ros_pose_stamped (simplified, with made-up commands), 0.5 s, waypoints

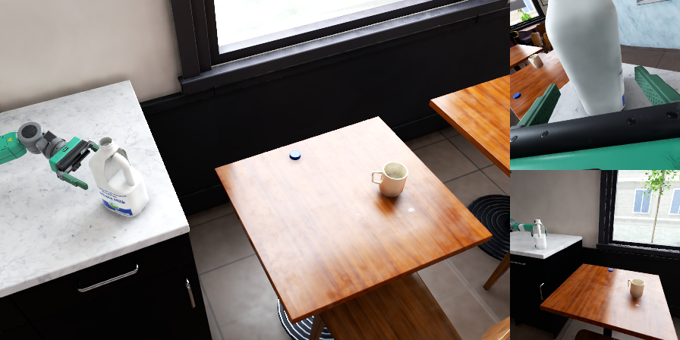R 513 -302 1032, 25 -95 -18, -97 -25 -1, 110. Base. Camera 136 -1254 1969, 51 47 -72, 66 -75 -3
pose: {position: {x: 0.5126, y: -0.3022, z: 1.0321}, orientation: {x: 0.605, y: -0.473, z: 0.509, w: 0.389}}
gripper: {position: 0.1099}
base: {forward: 0.0000, left: 0.0000, turn_left: 0.000}

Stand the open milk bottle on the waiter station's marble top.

pose: {position: {x: 0.5030, y: -0.2671, z: 1.0630}, orientation: {x: 0.603, y: -0.473, z: 0.507, w: 0.394}}
base: {forward: -0.0002, left: 0.0001, turn_left: 0.000}
